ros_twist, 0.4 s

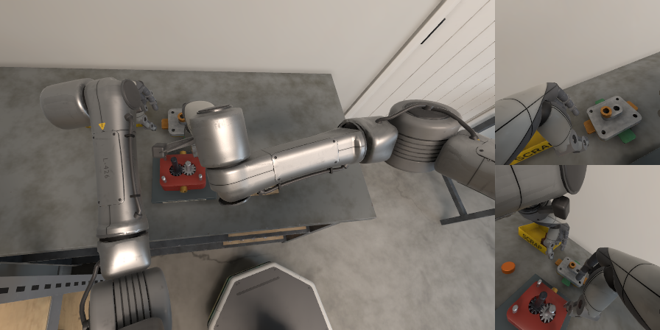R 609 164 998, 1 9 -100, 99 -11 0, 29, tips 14 19 134, 17 81 135, 7 47 80, -11 43 71. L 736 239 940, -8 -33 -94, -97 23 0, 28, tips 14 -20 134, 16 -81 135, 7 -47 80, -11 -43 71. Base. Camera 329 208 1506, 33 -26 -91, -33 -93 15

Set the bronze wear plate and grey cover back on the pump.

right_twist: {linear: {x: 0.176, y: -0.131, z: -0.073}, angular: {x: 0.38, y: -0.07, z: -0.15}}
right_gripper: {position: 0.029}
right_thumb: {thumb_x: 0.000, thumb_y: 0.000, thumb_z: 0.000}
right_index: {index_x: 0.000, index_y: 0.000, index_z: 0.000}
right_middle: {middle_x: 0.000, middle_y: 0.000, middle_z: 0.000}
right_ring: {ring_x: 0.000, ring_y: 0.000, ring_z: 0.000}
left_twist: {linear: {x: 0.019, y: -0.031, z: -0.026}, angular: {x: -0.08, y: 0.03, z: 0.04}}
left_gripper: {position: 0.028}
left_thumb: {thumb_x: 0.000, thumb_y: 0.000, thumb_z: 0.000}
left_index: {index_x: 0.000, index_y: 0.000, index_z: 0.000}
left_middle: {middle_x: 0.000, middle_y: 0.000, middle_z: 0.000}
left_ring: {ring_x: 0.000, ring_y: 0.000, ring_z: 0.000}
cmd_vel: {linear: {x: 0.000, y: 0.000}, angular: {z: 0.000}}
